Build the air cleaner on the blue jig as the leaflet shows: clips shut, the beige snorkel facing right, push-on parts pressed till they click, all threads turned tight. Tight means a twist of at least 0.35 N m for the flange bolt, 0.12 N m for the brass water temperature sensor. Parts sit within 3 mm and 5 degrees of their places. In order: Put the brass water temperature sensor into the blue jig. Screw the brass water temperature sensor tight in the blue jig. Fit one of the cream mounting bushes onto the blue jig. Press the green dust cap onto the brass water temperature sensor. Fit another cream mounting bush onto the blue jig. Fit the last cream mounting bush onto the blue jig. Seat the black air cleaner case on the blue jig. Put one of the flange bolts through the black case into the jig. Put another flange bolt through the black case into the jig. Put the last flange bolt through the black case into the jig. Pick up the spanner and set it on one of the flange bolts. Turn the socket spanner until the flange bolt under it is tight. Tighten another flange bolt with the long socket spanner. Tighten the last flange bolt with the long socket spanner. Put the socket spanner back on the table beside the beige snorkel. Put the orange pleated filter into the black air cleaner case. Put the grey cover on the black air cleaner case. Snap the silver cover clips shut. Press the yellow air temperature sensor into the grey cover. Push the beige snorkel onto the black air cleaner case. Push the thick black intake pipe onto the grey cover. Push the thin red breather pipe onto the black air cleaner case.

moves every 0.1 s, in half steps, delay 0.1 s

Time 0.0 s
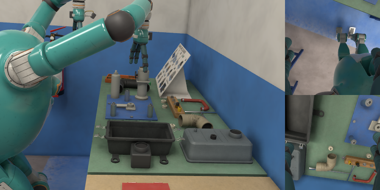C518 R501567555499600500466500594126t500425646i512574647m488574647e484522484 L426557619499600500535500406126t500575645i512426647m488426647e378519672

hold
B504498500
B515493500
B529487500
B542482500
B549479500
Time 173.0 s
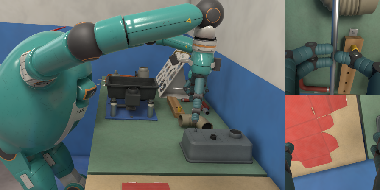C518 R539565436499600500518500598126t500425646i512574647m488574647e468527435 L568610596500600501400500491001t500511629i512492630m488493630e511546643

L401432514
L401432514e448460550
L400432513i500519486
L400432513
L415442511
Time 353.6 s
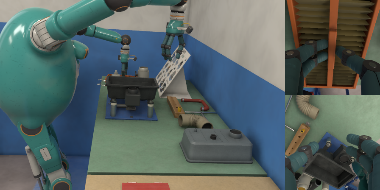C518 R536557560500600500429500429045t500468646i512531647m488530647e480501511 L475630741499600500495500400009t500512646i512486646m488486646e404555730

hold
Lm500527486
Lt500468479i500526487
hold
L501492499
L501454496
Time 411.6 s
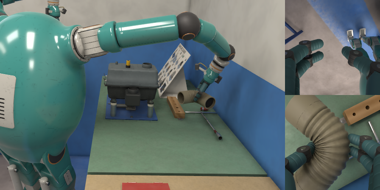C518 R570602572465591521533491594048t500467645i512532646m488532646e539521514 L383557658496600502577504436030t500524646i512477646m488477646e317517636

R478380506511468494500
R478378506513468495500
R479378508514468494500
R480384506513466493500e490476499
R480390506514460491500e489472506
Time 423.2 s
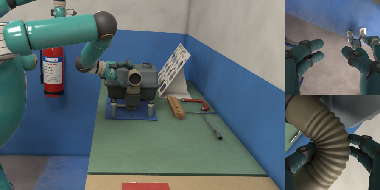C518 R495587579589528537493429570048t500467645i512532646m488532646e469525505 L399557634497600504535504406030t500524646i512477646m488477646e331517649

hold
hold
hold
hold
R501500501
R501502501500500503500
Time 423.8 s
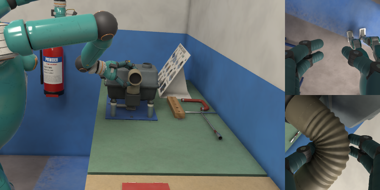C518 R496587579588528537493429570048t500467645i512532646m488532646e470524505 L399557634497600504535504406030t500524646i512477646m488477646e331517649

R501506501
R501510501
R501516501
R501520501
R501524501
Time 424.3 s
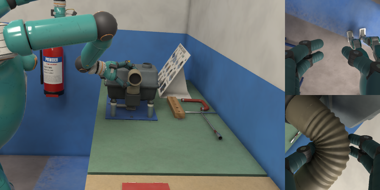C518 R495587579588528538493429570048t500467645i512532646m488532646e470525505 L399557634497600504535504406030t500524646i512477646m488477646e331517649

R503528503t500540483i500464487m500464487
R503532503t500540482i500465488m500465488
R503498503500500503500
R502496504499500504500
L503498503
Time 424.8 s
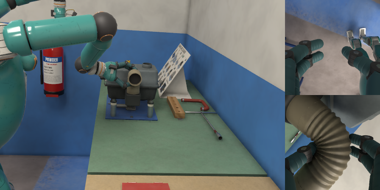C518 R495588579589527538493428570048t500468644i512533647m488533647e470525505 L399558633497600503535504406030t500524646i512477646m488477646e331518649

hold
hold
hold
R502494504500500503500
R502490504
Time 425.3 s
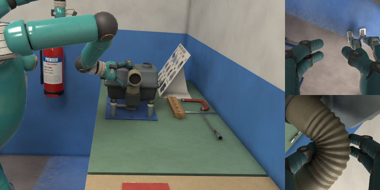C518 R495587579588528538493429570048t500468644i512533647m488533646e470525505 L399557634497600504535504406030t500524646i512477646m488477646e331517649

R502488504499500501500
R501500501 L500500500
R501502501i500467488m500468489
hold
hold
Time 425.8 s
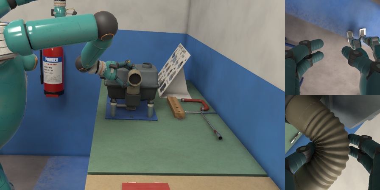C518 R495587579588529538493429570048t500467645i512531647m488532646e470524504 L399557634497600504535504406030t500524646i512477646m488477646e331517649

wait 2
R503500503t500523494i500483496m500483496
Rt500499500i500499500m500499500
Rt500499500i500501500m500501500
Rt500498500i500503500m500503500
Rt500498500i500504500m500504500
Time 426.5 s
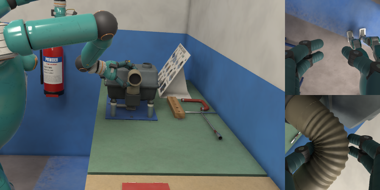C518 R495587579588529538493429570052t500464645i512533647m488533646e470524504 L399557634497600504535504406030t500524646i512477646m488477646e331517649

R501502501t500493500i500509500m500509500
Rt500488500i500511500m500511500
Rt500491500
Rt500496500
hold
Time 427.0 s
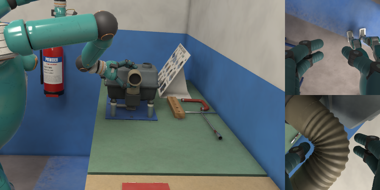C518 R496587579588529538494429570075t500453645i512544647m488545646e470524504 L399557634497600504535504406030t500524646i512477646m488477646e331517649

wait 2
R463488484
R425476468501502501500
R417470463507504507500e483458515
R427472464516508515500e475444521
R454474465535518527500e493464490
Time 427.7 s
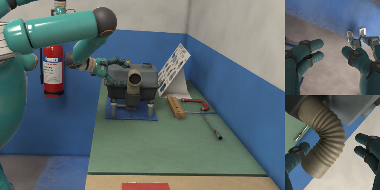C518 R486584575588530538495428569075t500453645i512545647m488545646e468519506 L399557634497600504535504406030t500524646i512477646m488477646e331517649

R482480464549528541500e517494456
R499482466554532545500
R502484469554534545500
R502482474555536544500
R501484476554540542500
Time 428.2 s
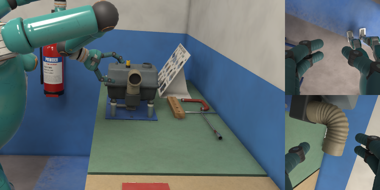C518 R477578565583545533537412529075t500453645i512545647m488545646e471516495 L400557634497600504535504406030t500524646i512477646m488477646e331518649

R501486473549542541500
R502484472549544541500
R503486473548546540500 L500500500
R502486474548548540500
R502484474548550540500
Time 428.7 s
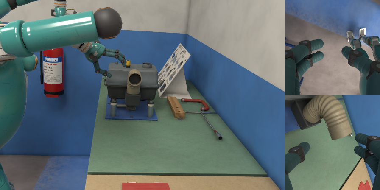C518 R477574558574562527567434467075t500453645i512545647m488545646e474521482 L399557634497600504535504406030t500524646i512477646m488477646e331517649

R503484473546550538500e501502455
R503484473542552537500
R501484473539556537500
R501486473538560536500
R502486474535562533500
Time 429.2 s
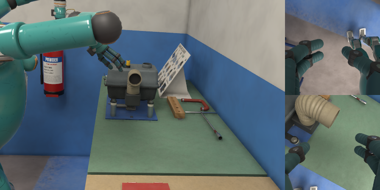C518 R477570550561576522553482417075t500453645i512545647m488545646e475522471 L399557634497600504535504406030t500524646i512477646m488477646e331517649

R502484474534562534500
R503486473534562534500
R503486473531564532500
R502486474526566530500e495492479
R502486474522568529500
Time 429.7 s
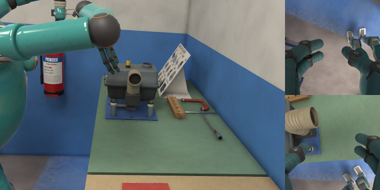C518 R478566543546587516495521402075t500453645i512545647m488545646e475523464 L399557634497600504535504406030t500524646i512477646m488477646e331517649

R502484474521570528500
R503486473518570528500
R503486473518570528500
R502486474516572526500
R501484473514574526500
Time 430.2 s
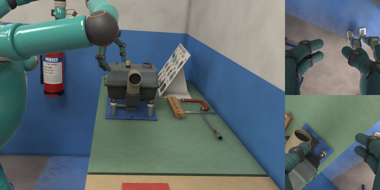C518 R478562535530595509432528432075t500453645i512545647m488545646e473522459 L399557634497600504535504406030t500524646i512477646m488477646e331517649

R502486474509574525500
R503486473506574522500
R503486473505576521500e493486487
R503486473502576521500
R502486474499574521500
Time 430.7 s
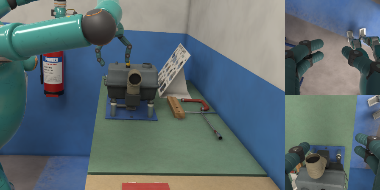C518 R478558528512599503401512497075t500453645i512545647m488545646e472520455 L399557634497600504535504406030t500524646i512477646m488477646e331517649

R501488476498570520500
R501492484498544511500
hold
hold
hold
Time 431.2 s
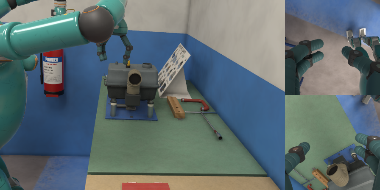C518 R478556523499600499410499543075t500453645i512545647m488545646e471518453 L399557634497600504535504406030t500524646i512477646m488477646e331517649

R500500500500500500500 B503501500
B512506500
R503500503 B524512500
B536517500
B546521501
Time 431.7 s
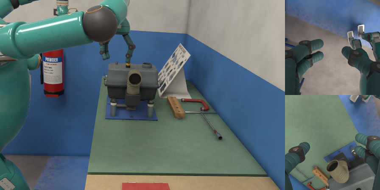C518 R480555527499600500410499543075t500453645i512545647m488545646e474518458 L401557637497600504535505406030t500524646i512477646m488477646e333517654

B552524501
B555526500
B554525500
B550523500
B543520500
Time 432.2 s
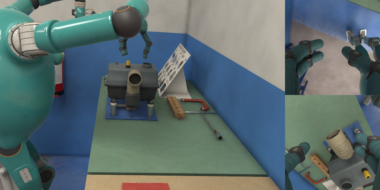C518 R498556558499600499410499543075t500453645i512545647m488545646e489518484 L419558668497600503535504406030t500524646i512477646m488477646e349517680

B533516500
B522511501
hold
hold
hold
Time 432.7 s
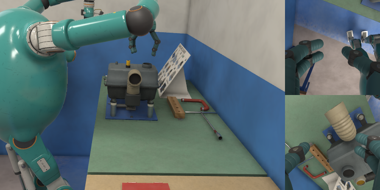C518 R505556571498600499410499543075t500453645i512545647m488545646e498518500 L426558682497600503535504406030t500524646i512477646m488477646e357517695

hold
hold
hold
hold
hold
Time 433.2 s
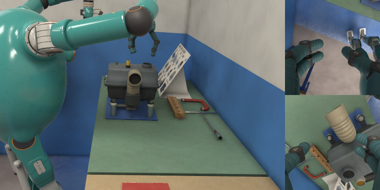C518 R504556570499600499410499543075t500453645i512545647m488545646e498518500 L425558681497600503535504406030t500524646i512477646m488477646e357517695

hold
hold
L534532516500506492500t500503500i500496500m500496500
L567564531499512483500t500512500i500488500m500488500
L579580536499516483500t500519500i500480500m500480500
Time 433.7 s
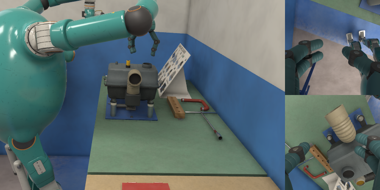C518 R504556570499600499410499543075t500453645i512545647m488545646e498518500 L430562682501600503533503405033t500526646i512476646m488476647e358519695

L582580536501516482500t500522500i500478500m500478500
L582580536502516480500i500484500m500484500
L582580536502514480500
L582582536502514480500
L582584536502516480500
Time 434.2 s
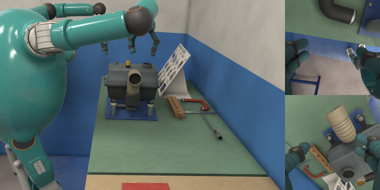C518 R504556570499600499410499543075t500453645i512545647m488545646e498518500 L452584692518598502519499402080t500549646i512452647m488452647e367531697

L580582537502516480500
L580580537504514479500
L582580536504514479500
L580580534505514480500
L573580528505510483500
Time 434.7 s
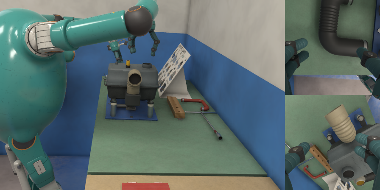C518 R504556570499600499410499543075t500453645i512545647m488545646e498518500 L474606702535594500505498400081t500550646i512452646m488452647e378546694

L559574519504506487500
L534548510
L511516502503502497500
hold
hold
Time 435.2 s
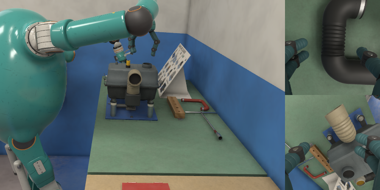C518 R504556570499600499410499543075t500453645i512545647m488545646e498518500 L484618705541591501500501400081t500550646i512452646m488452647e388555690

hold
hold
L500502500
L500502500
hold
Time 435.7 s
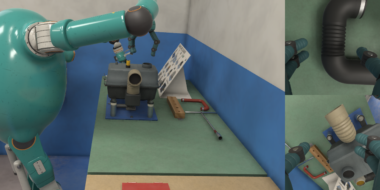C518 R504556570499600499410499543075t500453645i512545647m488545646e498518500 L484618705541591501500501400081t500550646i512452646m488452647e388555690

hold
L514528497
L527554495497500500500
L530560495
L525546499
L517534499
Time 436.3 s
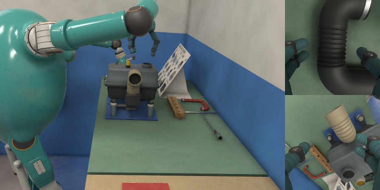C518 R504556570499600499410499543075t500453645i512545647m488545646e498518500 L489627704541591499500499400081t500550646i512452646m488452647e394560685

L511526500
L506514500
hold
hold
hold
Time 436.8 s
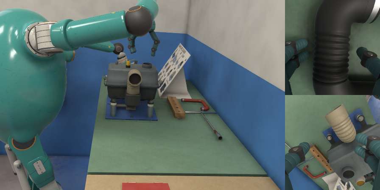C518 R504556570499600499410499543075t500453645i512545647m488545646e498518500 L491633704541591500500500400081t500550646i512452646m488452647e398563682

Lt500494500i500505500m500505500
hold
Li500505500
Li500505500m500505500
Li500505500m500505500
Lt500497500i500505500m500505500
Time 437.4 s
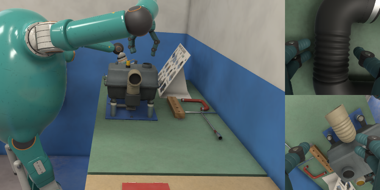C518 R504556570499600499410499543075t500453645i512545647m488545646e498518500 L491633704541591500500500400070t500544646i512457646m488457647e398563682

Lt500496500i500505500m500505500
Lt500496500i500505500m500505500
Lt500495500i500505500m500505500
Lt500495500i500505500m500505500
Lt500495500i500505500m500505500
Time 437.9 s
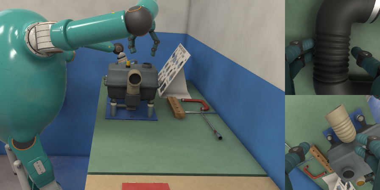C518 R504556570499600499410499543075t500453645i512545647m488545646e498518500 L491633704541591500500500400060t500540646i512463647m488463647e398563682

Lt500495500i500505500m500505500
Lt500492498i500506499m500506499
Lt500475493i500518496m500518496
Lt500461484i500529490m500530490
Lt500458482i500533489m500533489
Lt500458481i500534488m500535488
hold
Lt500459482
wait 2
L503454500501502499500
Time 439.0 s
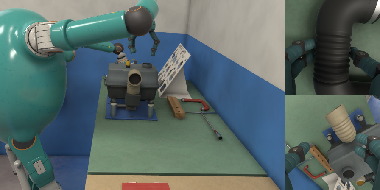C518 R504556570499600499410499543075t500453645i512545647m488545646e498518500 L491633704541591500500500400049t500534645i512467646m488467647e398563682

L506408500
L508378500501506496500
L511380497501508496500
L514376497501508496500
L515374495501508496500
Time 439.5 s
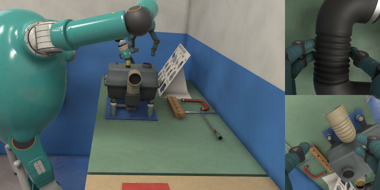C518 R504556570499600499410499543075t500453645i512545647m488545646e498518500 L493611704544590500496502400049t500534645i512467646m488467647e396552686

L514378497501510496500
L517376497501510496500
L517376497503508494500
L515378495503508494500
L514376497503508494500
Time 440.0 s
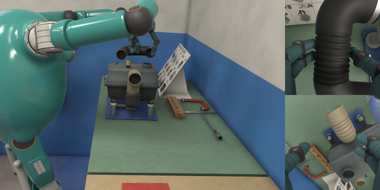C518 R504556570499600499410499543075t500453645i512545647m488545646e498518500 L498577703548588498488504401049t500534645i512467646m488467647e399536685

L515376495503510494500
L518378495504514493500
L524384492507518487500
L536414485509524481500
L549448477512528478500
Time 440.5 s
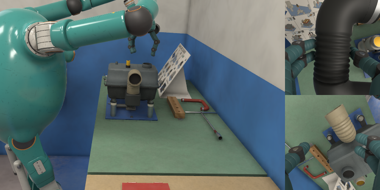C518 R504556570499600499410499543075t500453645i512545647m488545646e498518500 L503544702554584495477509403049t500534645i512467646m488467647e408519674

L556468470515530476500
L554472466519534471500
L549476466522534468500
L538480462520532470500
L529482461519528471500
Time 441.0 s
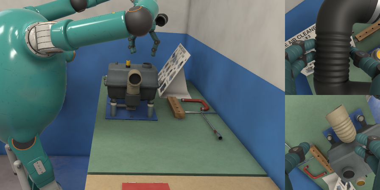C518 R504556570499600499410499543075t500453645i512545647m488545646e498518500 L516534695569571488456528415049t500534645i512467646m488467647e415516665

L523482453522528468500
L518482443526530464500
L508484433527530462500
L498486426529528461500
L488492423531526461500
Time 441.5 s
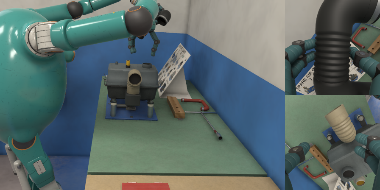C518 R504556570499600499410499543075t500453645i512545647m488545646e498518500 L524528679585549479449563442049t500534645i512467646m488467647e407527678

L481494419531524461500
L472500410530522459500
L465508403531518458500
L462536409531516461500
L462570418529514464500
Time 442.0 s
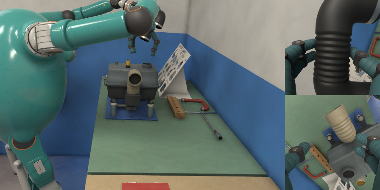C518 R504556570499600499410499543075t500453645i512545647m488545646e498518500 L518527656593523472470592475049t500534645i512467646m488467646e396539687

L467598430523510470500
L471608440519508474500
L476604455516506480500
L483598468511504486500
L491568480505502491500
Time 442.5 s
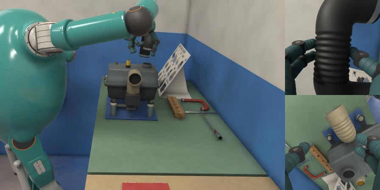C518 R504556570499600499410499543075t500453645i512545647m488545646e498518500 L510551638594504466495600497049t500534645i512467646m488467646e388566687

L496530493
hold
hold
L501514499
L503526497501500499500
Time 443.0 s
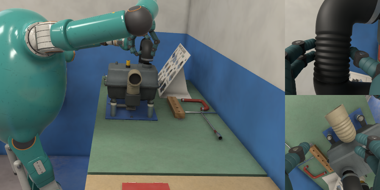C518 R504556570499600499410499543075t500453645i512545647m488545646e498518500 L508560635594501465499600499049t500534645i512467646m488467646e386574684

L503520497
L500506500
hold
hold
hold
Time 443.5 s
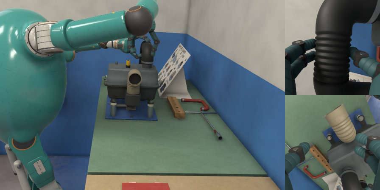C518 R504556570499600499410499543075t500453645i512545647m488545646e498518500 L508563635594500465500600500049t500534645i512467646m488467646e386577683

L500504500
L500508500
L501510499
L500510500
L500510500
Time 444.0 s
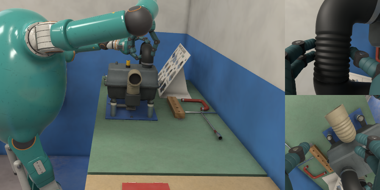C518 R504556570499600499410499543075t500453645i512545647m488545646e498518500 L508565634594500465500600500049t500534645i512467646m488467646e386577683

L500512500
L500510500
L500510500
L500510500
L500512500
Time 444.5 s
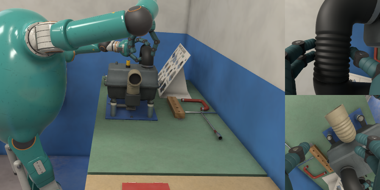C518 R504556570499600499410499543075t500453645i512545647m488545646e498518500 L508568634594500465500600500049t500534645i512467646m488467646e385579682

L500514500
L501518501
L500498500
Lt500461484i500536488m500537487
hold
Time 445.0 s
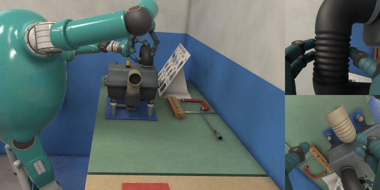C518 R504556570498600499410499543075t500453645i512545647m488545646e498518500 L508568634594500465500600500049t500533645i512467646m488466647e385580682

L501498501
hold
L500498500500500500500
hold
L500502500500500503500
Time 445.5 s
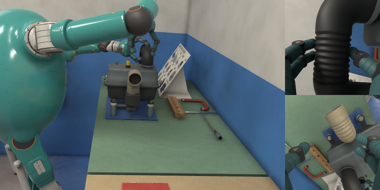C518 R504556570499600499410499543075t500453645i512545647m488545646e498518500 L508568634594500465500600500049t500533645i512467646m488467647e385579682

L500508500
L500512500
L500516500
L501520499
L501524499
